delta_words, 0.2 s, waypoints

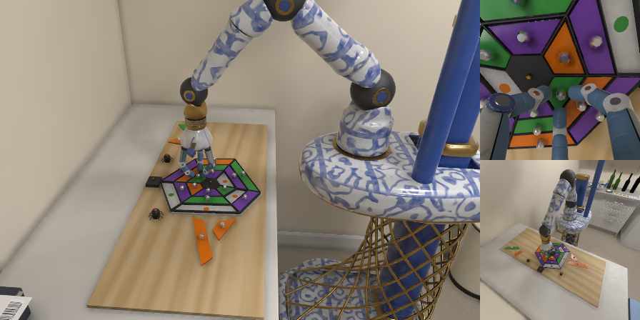R -112 631 984, 1 100 0, -83 1 56, 24, tips 0 -20 147, 18 10 147, -17 10 147. Base. Camera 675, 1 51 86, 100 -2 0

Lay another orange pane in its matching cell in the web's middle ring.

R left 4 up 18 away 11 open 9t500496500i503502500m495503500 B500500500
